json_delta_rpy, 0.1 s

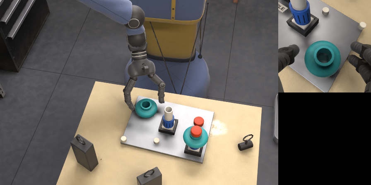R 694 13 70, 62 23 -75, 42 -90 7, 103, tips 0 -64 176, 15 62 178, -15 62 178. Base. Camera 1621 225 1404, -58 -15 -80, -19 98 -5

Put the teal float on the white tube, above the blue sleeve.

{"arm": {"position": {"x": 0.0, "y": 0.0, "z": -9.8}, "grip": 0.67, "thumb": {"thumb_x": 0.0, "thumb_y": 3.1, "thumb_z": 0.0}, "index": {"index_x": 0.0, "index_y": -2.2, "index_z": 0.0}, "middle": {"middle_x": 0.0, "middle_y": -1.7, "middle_z": 0.0}}}
